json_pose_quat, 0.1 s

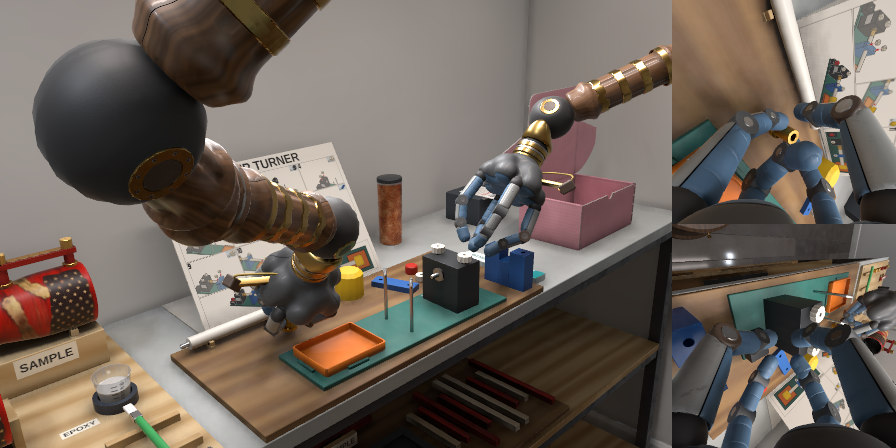R 506 -160 120, 4 71 -71, 74 46 50, 30, tips 0 -25 179, 25 0 179, 0 25 179, -25 0 179. L 630 195 46, 64 -13 -76, 72 43 54, 0, tips 0 30 179, 9 3 178, 0 26 114, -23 -10 179. Base. Camera -145 686 515, 74 -59 -32, -63 -77 -5
{"right": {"position": [0.506, -0.160, 0.120], "rotation": [0.138, -0.378, -0.842, -0.358], "gripper": 0.030, "thumb": [0.000, -0.025, 0.179], "index": [0.025, 0.000, 0.179], "middle": [0.000, 0.025, 0.179], "ring": [-0.025, 0.000, 0.179]}, "left": {"position": [0.630, 0.195, 0.046], "rotation": [0.323, 0.515, 0.783, 0.133], "gripper": 0.000, "thumb": [0.000, 0.030, 0.179], "index": [0.009, 0.003, 0.178], "middle": [0.000, 0.026, 0.114], "ring": [-0.023, -0.010, 0.179]}, "base": [0.000, 0.000, 0.000]}

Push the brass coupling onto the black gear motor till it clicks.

{"right": {"ring": [-0.026, -0.001, 0.179]}, "left": {"position": [0.630, 0.196, 0.043], "index": [0.001, 0.001, 0.173], "middle": [0.000, 0.026, 0.113], "ring": [-0.015, -0.008, 0.176]}}
